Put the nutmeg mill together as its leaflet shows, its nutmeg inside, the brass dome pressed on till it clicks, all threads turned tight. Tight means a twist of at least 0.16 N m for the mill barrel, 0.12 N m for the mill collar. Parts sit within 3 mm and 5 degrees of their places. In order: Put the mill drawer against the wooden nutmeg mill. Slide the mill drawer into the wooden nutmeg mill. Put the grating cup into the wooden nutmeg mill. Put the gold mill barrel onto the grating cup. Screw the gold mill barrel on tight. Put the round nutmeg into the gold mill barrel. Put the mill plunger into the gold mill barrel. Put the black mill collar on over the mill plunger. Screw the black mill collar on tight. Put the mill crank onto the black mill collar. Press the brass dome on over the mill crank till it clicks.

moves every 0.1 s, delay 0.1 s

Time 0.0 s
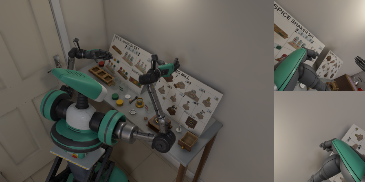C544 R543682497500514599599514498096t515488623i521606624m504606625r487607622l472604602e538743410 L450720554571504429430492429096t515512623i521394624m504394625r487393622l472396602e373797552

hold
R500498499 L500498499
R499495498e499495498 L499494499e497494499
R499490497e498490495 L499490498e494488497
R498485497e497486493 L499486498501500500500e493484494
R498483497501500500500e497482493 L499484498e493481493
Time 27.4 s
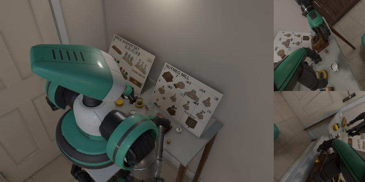C544 R523779455524594524421505561061t513507624i524582625m506583626r490540566l479539559e522742349 L490763499515598516420502561054t515488624i524419625m506418625r490460566l479461560e395729468

R516475487502505504500t501513500i500488500m500488500 L511525497494525509500
R529470476503508507500t501511500i500494500m500489500e505495479 L511526497494525509500
R538469468504511510500t500510500i500496500m500494500e504493472 L510524496495521507500
R543472464504513511500t500501500m500499500e502491470 L508520497496515505500
R545474463503515508500t501509498i499493498m500494498r500500498l500500499e501490471 L505513498498508503500
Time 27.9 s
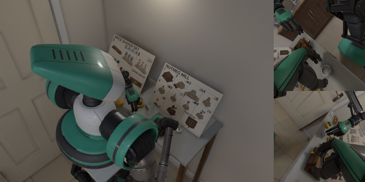C544 R533765445518595526428495569033t515522624i524570626m506569626r490540566l479539560e524740340 L496777497503600502455499589054t515488624i524419625m506418625r490460566l479461560e414728480

R544477462501516503500t500502500i500499500m500499500r499500500l500501500e500490473 L502505499499503501500
R543481463499516500500t501507499i499497500m500496499r500500499e499491475
R543483463499515498500t500497501i500503501m500502501r500500501l500500501e499491479
R538488468499511498500t500499500e499492484
R529494475499507499500
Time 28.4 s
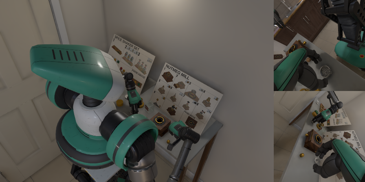C544 R557754425519595524450489586023t516528624i523566625m506566625r490540565l479540559e523735326 L497780496500600500462500592054t515488624i524419625m506418625r490460566l479461560e419728480

R518498486
R508500495500501500500
hold
R499500500
hold
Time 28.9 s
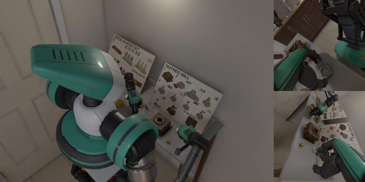C544 R566753418521595522455489589027t515526624i524568626m506568625r490540566l479539560e523733323 L497780496500600500461500592054t515488624i524419625m506418625r490460566l479461560e419728480

L500504500500501500500
L501511500500502500500
L501514499501502500500
L500513499
L500511500
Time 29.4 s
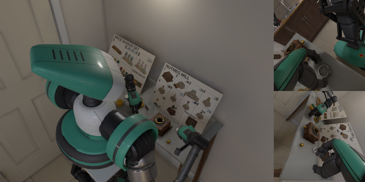C544 R565753418521595522455489589027t515526624i524568626m506568625r490540566l479539560e523733323 L497783496500600500463500593054t515488624i524419625m506418625r490460566l479461560e420729480

L500510500
L500506500
L499505500500500500500
Lm501500500
Li500499500
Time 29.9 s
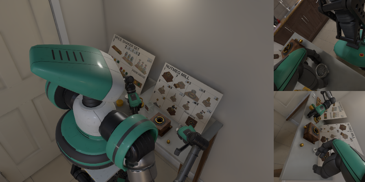C544 R565753418521595522455489589027t515526624i524568626m506568625r490540566l479539560e523733323 L497787496501600500464501593054t515488624i524420625m506419625r490460566l479461560e421729480

hold
L499502500
L499498501t500499500i500501501
L499497501t500493500i500507500m500506500
Lt500488500i500512500m500512500
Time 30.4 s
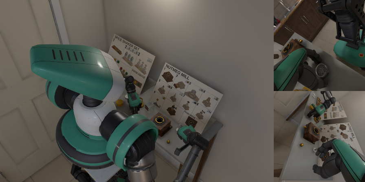C544 R565753418521595522455489589027t515526624i524568626m506568625r490540566l479539560e523733323 L497787496500600500464500593053t515487624i524419626m507419625r490460566l479461560e421729480

Lt500488500i500512500m500512500
Lt500489500i500505500m500510500
Lt500500499i500501500m499500500
Lt501491498i499504499m499503499r500500498l500500499
Lt501483496i499508498m499507497r500500497l501500497
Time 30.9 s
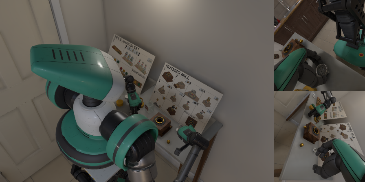C544 R565753418521595522455489589027t515526624i524568626m506568625r490540566l479539560e523733323 L497786496500600500463500593036t515480625i524429626m506428626r490460566l479461559e421729480

Lt502479495i499510498m500509497
Lt501480495i499510497r500500497l501499497
Lt501479494i498512497m500511496r500500497l501500497
L500493500500501500500t501479495
L501483500500502500500r500500497l500500498
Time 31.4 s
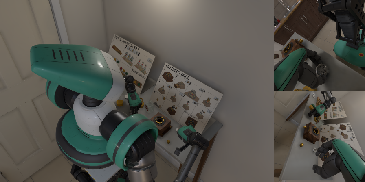C544 R565753418521595522455489589027t515526624i524568626m506568625r490540566l479539560e523733323 L497786496500600500464500593033t515478624i524430625m506429625r490460562l479461555e420729480

L502467499500505500500
L504454497500510500500m500511497r500499497l500499498
L515452490500516500500e518487516
L529459480499519501500e531481521
L540470473499521501500r500499498l500499499e542477521
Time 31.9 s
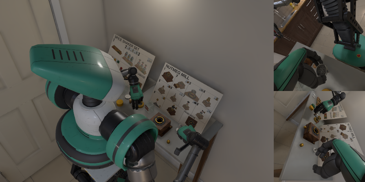C544 R565752418521595522455489589027t515526624i524568626m506568625r490540566l479539560e523733323 L501767493501600501481500598033t515478624i523430625m506429625r490459558l479460552e423725485

L545480470500522500500e550477515
L547489468500523500500e556481504
L548494466500522500500r499499499l500499499e560481496
L547501467500520500500e559481488
L544507469500517500500e556479483
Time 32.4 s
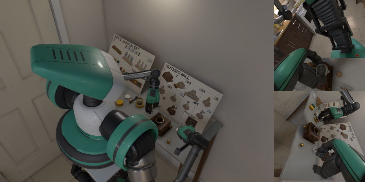C544 R565753418521595522455489589027t515526624i524568626m506568625r490540566l479539560e523733323 L526759477500600500522500598033t515478624i523430625m506429625r490458556l478458551e450714490

L533513476500513499500e543482484
L520517486500508499500e527487488
L509513495e513494493
L503505499500501499500e504498498
hold
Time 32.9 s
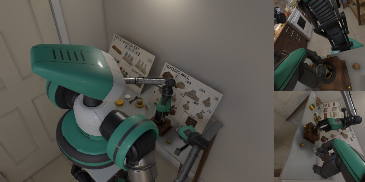C544 R565753418521595522455489589027t515526624i524568626m506568625r490540566l479539560e523733323 L538766468500600500538500593033t515478624i523430625m506429625r490458556l478458551e470706482

hold
L500500500500497499500
L500501500500494499500
L499501500499490499500
L499501500499487499500
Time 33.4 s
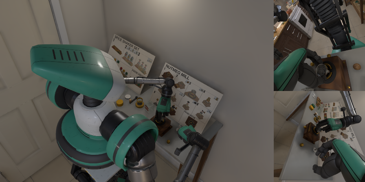C544 R565753418521595522455489589027t515526624i524568626m506568625r490540566l479539560e523733323 L539766468501600500534500594033t515478624i523430625m506429625r490458556l478458551e469707483

L499502500499487499500
L499501500499489499500
L500501499499492499500
L500501499499495499500
L500500500
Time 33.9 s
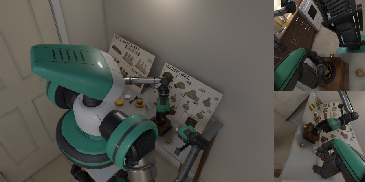C544 R565753418521595522455489589027t515526624i524568626m506568625r490540566l479539560e523733323 L538767467503600499514501599033t515478624i523430625m506429625r490458556l478458551e463710486

L500499500500499500500
hold
hold
L500505500
L500509500501501500500
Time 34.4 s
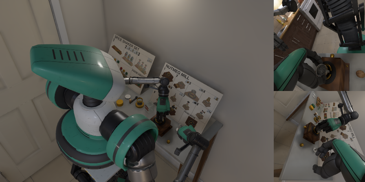C544 R565753418521595522455489589027t515526624i524568626m506568625r490540566l479539560e523733323 L538767468503600499512501599033t515478624i523430625m506429625r490458556l478458551e462710486

L499509500
L500507500
L500505500
hold
hold
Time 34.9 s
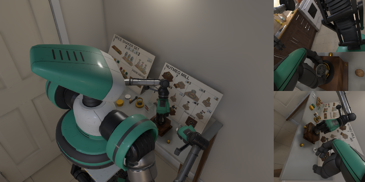C544 R565753418521595522455489589027t515526624i524568626m506568625r490540566l479539560e523733323 L538770468503600499513500599033t515479624i524431625m506430625r490458556l478458551e463711485

hold
L500502500t501489498i499505499m500505498
L500501500t500499500i499500500m500501500
Lt500501500i500499500m500499500
Lt500501500i500498500m500498500
Lt500501500i500498500m500497500
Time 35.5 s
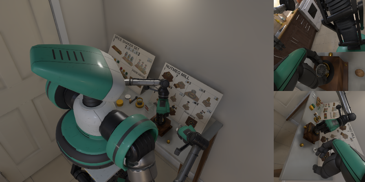C544 R565753418521595522455489589027t515526624i524568626m506568625r490540566l479539560e523733323 L538770467503600499513500599037t515481625i523429625m506429625r490458556l478458551e463711485

Lt500502500i500497500m500496501
Lt500507499i500492500m500490500r500500503l500501503
L500499500t500506500m500488501r500501504
L500491500t500504500i500494500m500488501r501503505l501502506
L499481501500499499500m500498500r500501506l500501503
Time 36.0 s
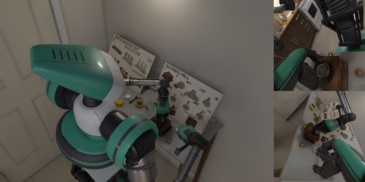C544 R565753418521595522455489589027t515526624i524568626m506568625r490540566l479539560e523733323 L538770468503600499513500599052t515487624i523421625m506419625r490459559l478459554e463711485

L494474508500493499500t500505500i500493500m500497500l500500503
L489472517500485499500t501510500i500489500m500492500r500499503l500500502
L483477525501478496500i500490500m500492500r500500502
L479484529502473493500r500500502e445501521
L479489529503471489500l501500501e439501517
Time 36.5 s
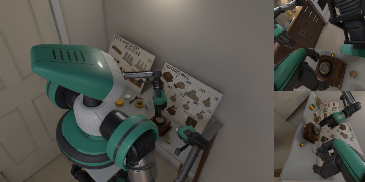C544 R565753418521595522455489589027t515526624i524568626m506568625r490540566l479539560e523733323 L533757476507600502488499599072t515496624i523410625m506409625r490460565l478460558e451710492

L481492526503471487500t500501500
L482494523502472486500
L482495523501472486500l500501501
L483496523499472487500
L483497524496471488500
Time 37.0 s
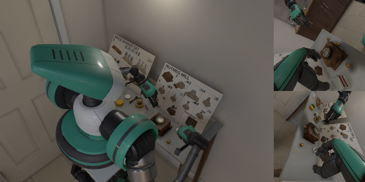C544 R565753418521595522455489589027t515526624i524568626m506568625r490540566l479539560e523733323 L524754490526596515439504579074t515498624i523409625m506409625r490460566l479461559e419711497

L484498524493471491500
L484499525491471495500
L485500525489471500500
L486502525488472504500
L487504524488472507500
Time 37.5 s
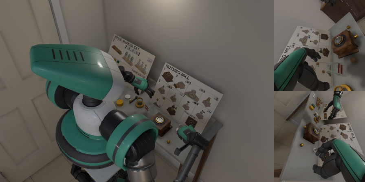C544 R565753418521595522455489589027t515526624i524568626m506568625r490540566l479539560e523733323 L515753503525596515408519534074t515498624i523409625m506409625r490460566l478461560e400707494

L487507524488472509500
L488512523489472509500
L489520520491472509500
L494528512494473508500
L498533505496475506500
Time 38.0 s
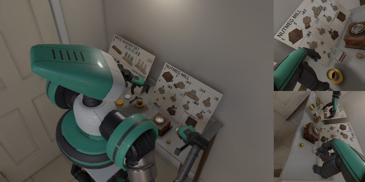C544 R565753418521595522455489589027t515526624i524568626m506568625r490540566l479539560e523733323 L508760514505600503402505481074t515498624i523409625m506409625r490460566l478461560e399707493

L500529500498481504500
L500523499499487502500
L500512499
L500504499501498500500
hold
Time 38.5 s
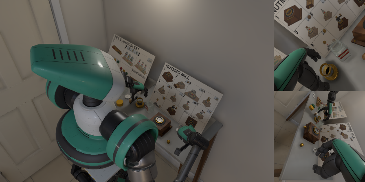C544 R565753418521595522455489589027t515526624i524568626m506568625r490540566l479539560e523733323 L508772515500600500410500457074t515498624i523409625m506409625r490460566l478461560e403715489

L500500499500500500500
L500501500
L501508500e502500501
L501515499
L500521499
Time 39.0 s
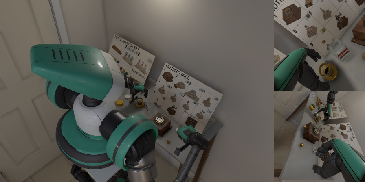C544 R565753418521595522455489589027t515526624i524568626m506568625r490540566l479539560e523733323 L508774515500600500410500457074t515498624i523409625m506409625r490460566l478461560e403715489

L500524499
L500523499
L500520500
L500516500
L500511499
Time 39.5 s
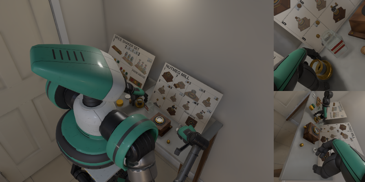C544 R565753418521595522455489589027t515526624i524568626m506568625r490540566l479539560e523733323 L508786515500600500410500457074t515498624i523409625m506409625r490460566l478461560e405719487

L499506499
hold
hold
L500500501
Lt500497500i500504500m500503500
L500499501t500492500i500509500m500508500
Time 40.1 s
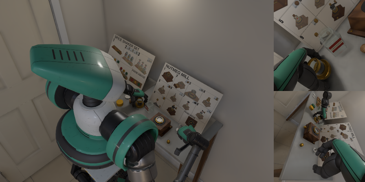C544 R565753418521595522455489589027t515526624i524568626m506568625r490540566l479539560e523733323 L508787514500600500410500456074t515498624i523409625m506409625r490460566l478461560e406720486

Lt500488500i500513500m500512500
Lt500488500i500513500m500512500
Lt500489500i500499500m500512500
Lt500501500i500501500m500505500
Lt500492499i500504499m500502499r500500499l501500499
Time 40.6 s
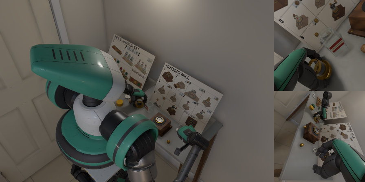C544 R565753418521595522455489589027t515526624i524568626m506568625r490540566l479539560e523733323 L508787515500600500410500456055t515490625i524418625m506421626r490460566l478461560e406720486

Lt501484498i499509499m500506498r500500497l501500497
Lt501476497i499511499m500508498
Lm500509498r500500497
L500498500t502476497i499513499m500511498r500500497l501499498
L500491500500499500500l501499498
L500481500500497500500t502477496r500500497l500499498
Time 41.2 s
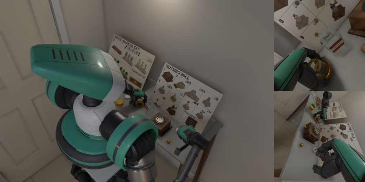C544 R565753418521595522455489589027t515526624i524568626m506568625r490540566l479539560e523733323 L508787515500600500410500456053t515488624i524419625m506421625r490460563l479461556e406720486

L500466500500492500500
L501453500500486500500r500500497l500500498
L501445500500480500500
L502444499500476500500r500499497l500499498
L507448491500473500500e521505503
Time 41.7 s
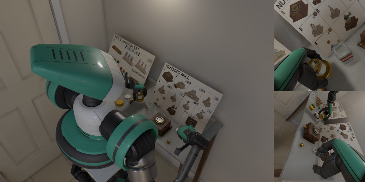C544 R565753418521595522455489589027t515526624i524568626m506568625r490540566l479539560e523733323 L508768515500600500420500440053t515488624i524420625m507421625r490460559l479460553e404718487

L513456481500472500500e535512500
L521473468500470501500r500499499l500499499e550520493
L527490457499469501500e561525484
L531502452500469500500e564523476
L530508452500470500500m499511497r499499499
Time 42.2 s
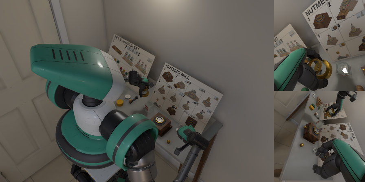C544 R565753418521595522455489589027t515526624i524568626m506568625r490540566l479539560e523733323 L516750503500600499461499408053t515488624i524420625m507421625r490458557l478458551e424725485

L526511458500475500500
L523512464501480500500e543518452
L520513467501481500500e538523431
L521517463500481501500e536516426
L522521461500482501500e533504439
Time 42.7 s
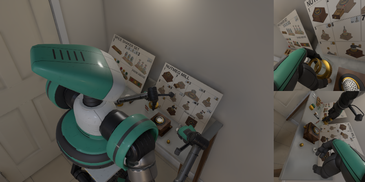C544 R565753418521595522455489589027t515526624i524568626m506568625r490540566l479539560e523733323 L529756482501600500505500400053t515488624i524420625m506422625r489458556l478458551e449736461

L519519467501486500500e524496462
L513516478501491500500e515495481
L506509490
hold
L500499500
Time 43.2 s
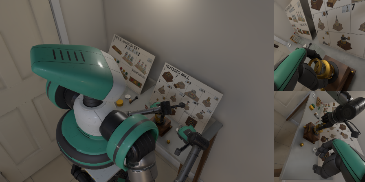C544 R565753418521595522455489589027t515526624i524568626m506568625r490540566l479539560e523733323 L537765468499600500527500404053t515488624i524420625m506422625r489458556l478458551e461735443

hold
L500500499500500499500
L500504500e498501503
L500508501500500499500e497501506
L500509501500500498500e496501506
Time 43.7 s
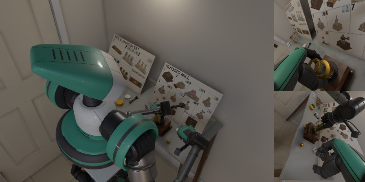C544 R565753418521595522455489589027t515526624i524568626m506568625r490540566l479539560e523733323 L537766467500600500527500404053t515488624i524420625m506422625r489458556l478458551e460735443

L500508500e496501506
L500507500e497500506
L500506500e499500506
L500505500e499499506
L500505500e499500506
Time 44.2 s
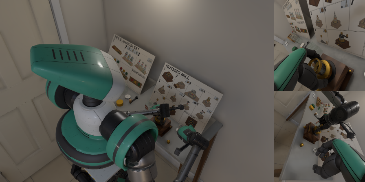C544 R565753418521595522455489589027t515526624i524568626m506568625r490540566l479539560e523733323 L538770468502600500527500404053t515488624i524420625m506422625r489458556l478458551e459736447

L500503500e499500504
Le499500501
hold
hold
L501500500500522500500e483502524
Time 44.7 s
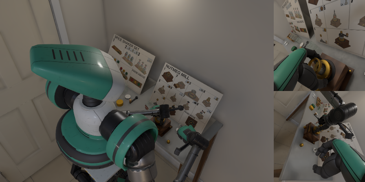C544 R565753418521595522455489589027t515526624i524568626m506568625r490540566l479539560e523733323 L537772468502600500527500404052t515488624i524419626m506421625r489458556l478458551e459735448

L501501501499544500500
L500501502499553500500e458502543
L500501501499554500500
R501500500 L501501501500554501500e461494534
L502502501500554501500
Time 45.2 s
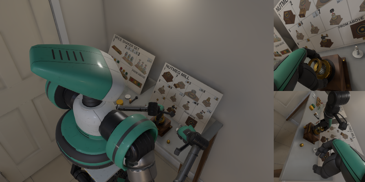C544 R565753418521595522455489589027t515526624i524568626m506568625r490540566l479539560e523733323 L538772469502600499459499409052t515488624i524419626m505421625r489458556l478458551e444736465

L502502500499554500500
L501502500499554500500
L501502500499554500500
L502502500499550500500
L501501501499531500500
